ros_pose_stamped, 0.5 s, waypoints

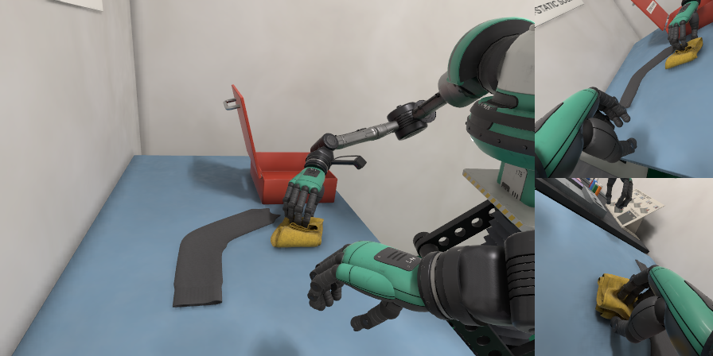R 422 -37 23, 9 37 -93, 23 90 38, 28, tips 15 25 124, 21 68 126, 4 68 125, -13 66 122, -28 68 109. L 362 340 116, 27 -21 -94, -73 59 -34, 26, tips 15 -26 125, 21 -67 125, 4 -67 125, -13 -67 122, -28 -69 109. Base. Camera 428 693 418, 12 -92 -37, -99 -15 6
right_pose: {position: {x: 0.4218, y: -0.0374, z: 0.0228}, orientation: {x: 0.120, y: 0.974, z: 0.190, w: 0.023}}
right_gripper: {position: 0.0282}
right_thumb: {thumb_x: 0.0154, thumb_y: 0.0249, thumb_z: 0.1239}
right_index: {index_x: 0.0207, index_y: 0.0681, index_z: 0.1257}
right_middle: {middle_x: 0.0042, middle_y: 0.0681, middle_z: 0.1250}
right_ring: {ring_x: -0.0127, ring_y: 0.0665, ring_z: 0.1216}
right_little: {little_x: -0.0278, little_y: 0.0682, little_z: 0.1092}
left_pose: {position: {x: 0.3624, y: 0.3398, z: 0.1164}, orientation: {x: -0.424, y: 0.889, z: -0.155, w: 0.077}}
left_gripper: {position: 0.0257}
left_thumb: {thumb_x: 0.0148, thumb_y: -0.0262, thumb_z: 0.1248}
left_index: {index_x: 0.0208, index_y: -0.0669, index_z: 0.1253}
left_middle: {middle_x: 0.0038, middle_y: -0.0669, middle_z: 0.1251}
left_ring: {ring_x: -0.0129, ring_y: -0.0674, ring_z: 0.1221}
left_little: {little_x: -0.0277, little_y: -0.0691, little_z: 0.1093}
base: {forward: 0.0000, left: 0.0000, turn_left: 0.000}

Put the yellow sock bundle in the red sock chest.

right_pose: {position: {x: 0.4230, y: -0.0313, z: 0.0173}, orientation: {x: 0.120, y: 0.970, z: 0.211, w: 0.026}}
right_gripper: {position: 0.0138}
right_thumb: {thumb_x: 0.0146, thumb_y: 0.0318, thumb_z: 0.1244}
right_index: {index_x: 0.0208, index_y: 0.0584, index_z: 0.1257}
right_middle: {middle_x: 0.0043, middle_y: 0.0595, middle_z: 0.1252}
right_ring: {ring_x: -0.0128, ring_y: 0.0571, ring_z: 0.1217}
right_little: {little_x: -0.0279, little_y: 0.0585, little_z: 0.1092}
left_pose: {position: {x: 0.3630, y: 0.3398, z: 0.1163}, orientation: {x: -0.424, y: 0.889, z: -0.155, w: 0.076}}
left_index: {index_x: 0.0208, index_y: -0.0667, index_z: 0.1252}
left_middle: {middle_x: 0.0037, middle_y: -0.0675, middle_z: 0.1251}
left_little: {little_x: -0.0276, little_y: -0.0691, little_z: 0.1093}
